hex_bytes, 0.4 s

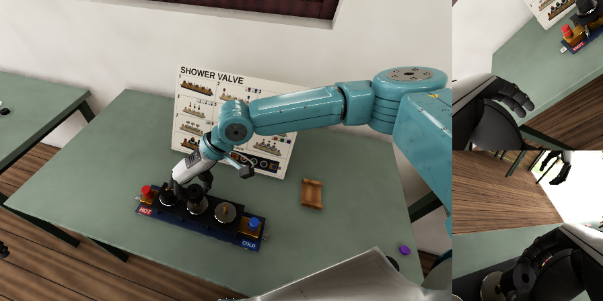R -79 478 267, 0 100 0, -97 0 -24, 34, tips 16 21 124, 25 70 126, 6 71 125. L -466 467 86, 0 100 0, -13 0 -99, 56, tips 15 -11 124, 24 -82 126, 6 -83 125. Base. Head -19 50. Camera 621, 0 77 64, 100 0 0

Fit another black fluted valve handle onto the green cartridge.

80480B93A800800800CC58008008008008008008008008008008008008008008006B7800800800800800800800800800800800800800800
